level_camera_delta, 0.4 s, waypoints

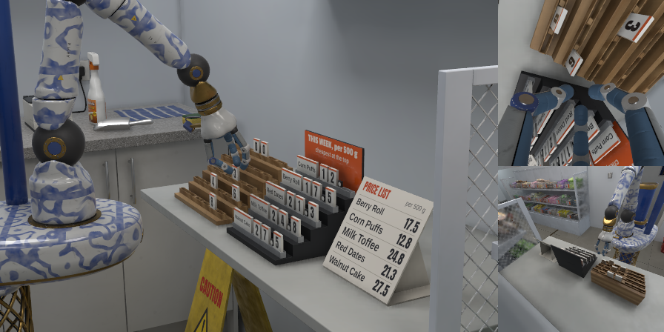R -41 426 1757, 35 92 17, 83 -39 40, 22, tips 0 -19 147, 17 10 147, -17 10 147. Base. Camera 571, -1 24 97, 100 2 0

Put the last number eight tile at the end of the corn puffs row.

R443539540499499502500t500500500i500500500m500500500 B500500500
